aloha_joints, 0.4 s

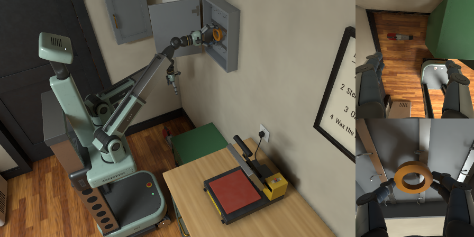R joints -21 120 252 -49 -41 41, 836 1 933, 99 -15 1, -1 0 100, 71, tips 0 -48 145, 12 41 146, -12 41 146. L joints 20 90 213 0 -90 70, 644 387 353, 0 0 -100, 0 -100 0, 126, tips 0 75 145, 12 -74 147, -12 -74 147. Torso joints 637. Camera 132 -1337 1710, 21 70 -69, 92 -38 -11
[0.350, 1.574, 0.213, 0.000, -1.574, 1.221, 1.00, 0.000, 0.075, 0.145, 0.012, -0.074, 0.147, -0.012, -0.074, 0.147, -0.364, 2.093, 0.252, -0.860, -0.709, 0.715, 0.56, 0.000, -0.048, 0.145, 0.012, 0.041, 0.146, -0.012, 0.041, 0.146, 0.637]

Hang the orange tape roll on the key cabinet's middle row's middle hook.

[0.350, 1.574, 0.213, 0.000, -1.574, 1.221, 1.00, 0.000, 0.075, 0.145, 0.012, -0.074, 0.147, -0.012, -0.074, 0.147, -0.353, 2.071, 0.263, -0.867, -0.688, 0.731, 0.45, 0.000, -0.010, 0.137, 0.012, 0.010, 0.140, -0.012, 0.010, 0.139, 0.637]
